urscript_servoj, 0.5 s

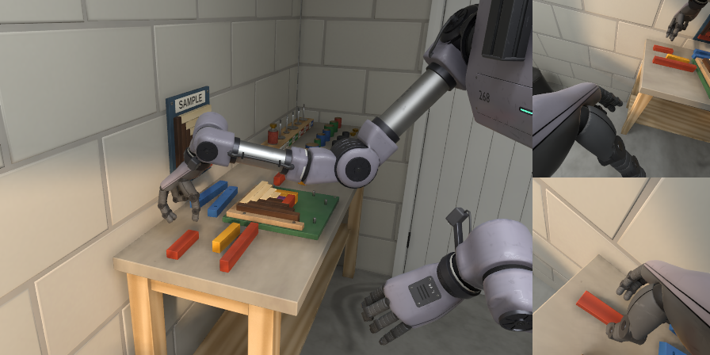R joints 36 -2 68 -12 -78 22, 643 -278 923, -15 6 -99, 92 -35 -17, 47, tips 15 15 124, 23 78 125, 5 78 125, -11 40 66, -27 38 59. L joints -34 11 135 -145 69 -153, 237 69 930, -19 -63 -75, -96 -6 28, 96, tips 15 12 123, 26 -105 124, 5 -106 125, -16 -106 122, -40 -102 103. Torso joints 760. Base. Camera 514 674 1387, -7 -93 -36, -100 6 2
servoj([0.6225, -0.0346, 1.1796, -0.2015, -1.3552, 0.3818]) # right
rq_move(129) # right
set_thumb([0.015, 0.015, 0.124]) # right
set_index([0.023, 0.078, 0.125]) # right
set_middle([0.005, 0.078, 0.125]) # right
set_ring([-0.011, 0.040, 0.066]) # right
set_little([-0.027, 0.038, 0.059]) # right
servoj([-0.5986, 0.1992, 2.3535, -2.5255, 1.2130, -2.6695]) # left
rq_move(0) # left
set_thumb([0.015, 0.012, 0.123]) # left
set_index([0.026, -0.105, 0.124]) # left
set_middle([0.005, -0.106, 0.125]) # left
set_ring([-0.016, -0.106, 0.122]) # left
set_little([-0.040, -0.102, 0.103]) # left
set_torso([0.760])
set_base([0.000, 0.000, 0.0000])

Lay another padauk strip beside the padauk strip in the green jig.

servoj([0.6268, -0.0531, 1.0735, -0.2374, -1.2787, 0.4370]) # right
rq_move(128) # right
set_thumb([0.015, 0.016, 0.124]) # right
servoj([-0.5975, 0.2010, 2.3524, -2.5229, 1.2130, -2.6688]) # left
